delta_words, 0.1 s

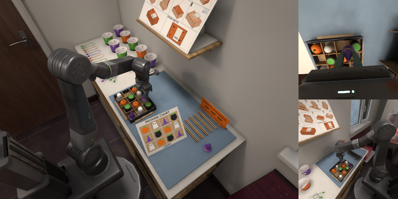R -61 761 653, 0 100 0, 54 0 -84, 26. Base. Camera 883, -3 78 63, 100 4 0

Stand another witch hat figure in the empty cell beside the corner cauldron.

R left 12 down 22 away 22 tipaway 0 close 5
